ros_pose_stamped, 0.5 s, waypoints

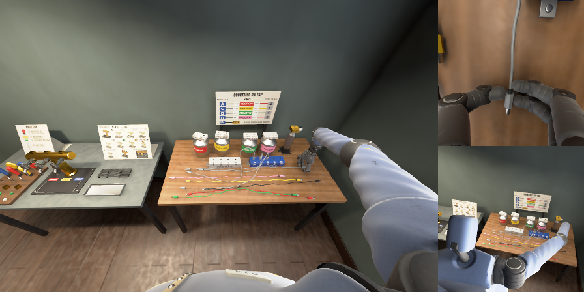R 823 -746 2, 0 -1 -100, 100 -9 0, 11, tips 0 -20 158, 15 11 159, -15 16 160. Base. Camera 140 -15 970, 71 -5 -70, -8 -100 0
pose: {position: {x: 0.8230, y: -0.7461, z: 0.0017}, orientation: {x: 0.737, y: 0.675, z: -0.003, w: 0.001}}
gripper: {position: 0.0113}
thumb: {thumb_x: 0.0000, thumb_y: -0.0204, thumb_z: 0.1581}
index: {index_x: 0.0152, index_y: 0.0111, index_z: 0.1595}
middle: {middle_x: -0.0152, middle_y: 0.0157, middle_z: 0.1597}
base: {forward: 0.0000, left: 0.0000, turn_left: 0.000}

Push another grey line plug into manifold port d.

pose: {position: {x: 0.8219, y: -0.7460, z: -0.0004}, orientation: {x: 0.737, y: 0.675, z: -0.003, w: 0.001}}
gripper: {position: 0.0100}
thumb: {thumb_x: 0.0000, thumb_y: -0.0210, thumb_z: 0.1583}
index: {index_x: 0.0152, index_y: 0.0039, index_z: 0.1601}
middle: {middle_x: -0.0152, middle_y: 0.0171, middle_z: 0.1606}
